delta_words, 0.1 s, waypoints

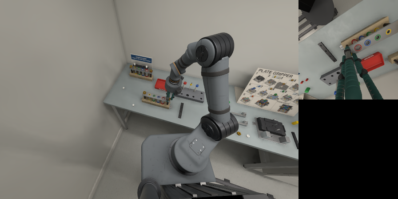R 149 707 460, -1 100 0, -100 -1 7, 28. Camera 825, 0 84 54, 100 0 0

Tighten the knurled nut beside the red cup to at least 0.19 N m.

R near 1 cw 5 close 16
